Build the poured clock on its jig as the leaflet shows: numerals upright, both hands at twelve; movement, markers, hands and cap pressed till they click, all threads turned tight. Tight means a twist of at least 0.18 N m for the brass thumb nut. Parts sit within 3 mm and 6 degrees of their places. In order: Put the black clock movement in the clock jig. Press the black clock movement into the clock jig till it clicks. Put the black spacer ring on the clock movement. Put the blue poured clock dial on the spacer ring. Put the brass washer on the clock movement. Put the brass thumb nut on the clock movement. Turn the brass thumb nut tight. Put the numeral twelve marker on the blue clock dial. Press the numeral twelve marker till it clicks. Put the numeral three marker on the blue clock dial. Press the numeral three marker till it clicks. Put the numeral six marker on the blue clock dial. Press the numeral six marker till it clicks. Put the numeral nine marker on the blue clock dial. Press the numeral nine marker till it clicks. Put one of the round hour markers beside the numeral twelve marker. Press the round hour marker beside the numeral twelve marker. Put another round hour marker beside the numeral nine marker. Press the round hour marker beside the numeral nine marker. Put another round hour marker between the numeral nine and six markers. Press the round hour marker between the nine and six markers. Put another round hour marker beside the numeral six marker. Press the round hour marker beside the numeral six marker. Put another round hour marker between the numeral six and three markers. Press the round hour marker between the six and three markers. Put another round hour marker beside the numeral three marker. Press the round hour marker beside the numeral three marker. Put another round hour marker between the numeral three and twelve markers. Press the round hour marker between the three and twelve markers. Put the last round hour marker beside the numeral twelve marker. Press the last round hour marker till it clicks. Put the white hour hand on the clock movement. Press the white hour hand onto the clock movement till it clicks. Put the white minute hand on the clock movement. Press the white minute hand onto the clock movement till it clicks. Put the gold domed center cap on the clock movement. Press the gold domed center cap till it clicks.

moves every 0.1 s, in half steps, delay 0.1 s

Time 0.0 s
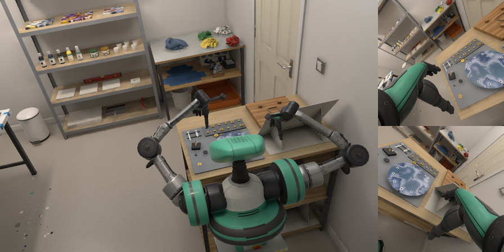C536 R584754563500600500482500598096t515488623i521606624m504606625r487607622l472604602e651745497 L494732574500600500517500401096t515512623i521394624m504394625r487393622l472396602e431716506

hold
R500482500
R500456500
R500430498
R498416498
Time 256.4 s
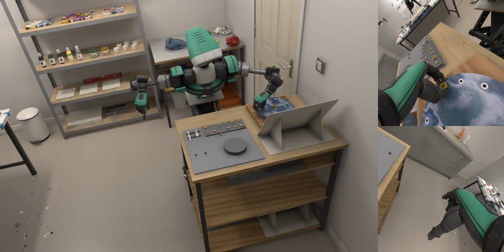C536 R400770661500600500486500401070t515488623i516602625m506544574r490540566l478539560e371764752 L585795679500600500599500515016t515469624i524437625m506439625r490458556l478459551e622773756

hold
Lm500507497
Lt500493498i499503499m500505498
Lt500498500i500501500m500501500
Lt500501500i500499500m500499500
Lt500501500i500498500m500498500
Lt500502500i500498500m500498500
Lt500502500i500497500m500498500
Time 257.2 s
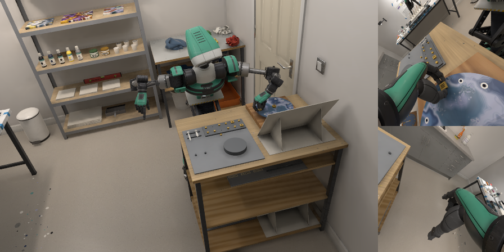C536 R400770661500600500486500401070t515488623i516602625m506544574r490540566l478539560e371764752 L585795679500600500599500515020t515471624i524435625m506436625r490457556l478459551e622773756

Lt500503500i500498500m500498500
Li500501500
L500496500t500503500i500501500
L500484500
L498474499t500501500
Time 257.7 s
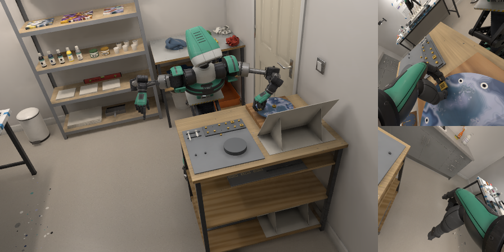C536 R400770661500600500486500401070t515488623i516602625m506544574r490540566l478539560e371764752 L585794679500600500599500515024t514474624i524435625m506435625r490457556l478459551e622772756

L492478498t500499500i500499500m500497500r500502502l500501502
L484490497r500501504l500501503
L474500494t501500501i500498501m500498500r500501503
L472502493r500501506l501501505
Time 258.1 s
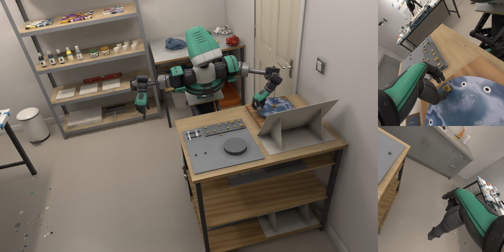C536 R400770661500600500486500401070t515488623i516602625m506544574r490540566l478539560e371764752 L583791678500600500599500515025t515474624i524434625m506432625r490459559l478460554e622772755

L482506496
L494506499r500501504l500501504
L499508502r500500502
L502508501r500500502l500500501
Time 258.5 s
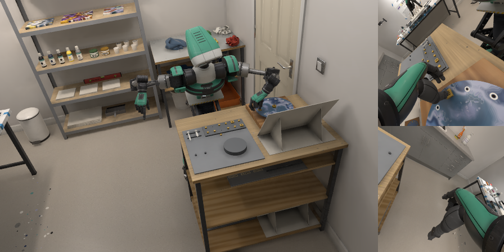C536 R400770661500600500486500401070t515488623i516602625m506544574r490540566l478539560e371764752 L579792678500600500599500515027t515474625i524432626m506432625r490460565l479461559e621773753

L500510500
L500514500
L500518500t500501500
L502520501
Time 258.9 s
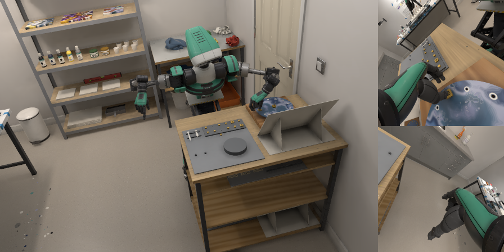C536 R399770662500600500486500401070t515488623i516602625m506544574r490540566l478539560e371764752 L579793678501600499599499515027t515474624i524432626m506432625r490460566l479461559e621773753

hold
hold
L501516498
hold
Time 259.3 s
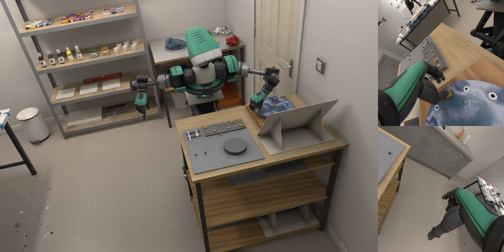C536 R399770662500600500486500401070t515488623i516602625m506544574r490540566l478539560e371764752 L579793678501600499599499515026t514474624i524432626m506432625r490460566l479461559e621773754

Lt502501501
hold
L503512499
L503500499e503494504
L497490496
L484486488
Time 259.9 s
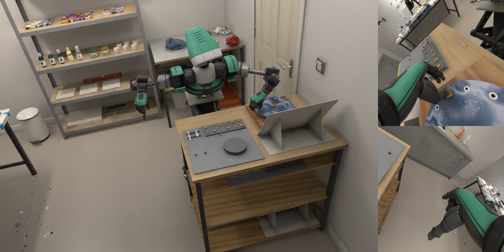C536 R399770662500600500486500401070t515488623i516602625m506544574r490540566l478539560e371764752 L579792678501600500599499515027t515474624i524432626m506432625r490460566l479461559e621773753

L465484475t501502500i500499500m500499500
L441490457500498500500t499501500
L423496442500496500500
L413500435
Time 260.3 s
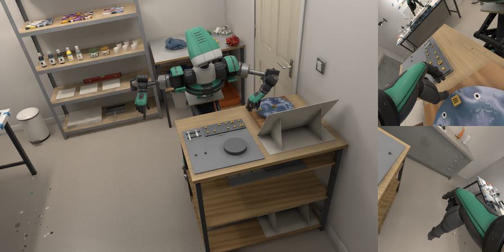C536 R400769662500600500486500401070t515488623i516602625m506544574r490540566l478539560e371764752 L572790673501600500599499515029t516476625i524432626m506431625r490460566l479461559e619773746

L415510436499496502500e457502431
L424532445e463506447
L443550458498498499500
L469554477498498499500
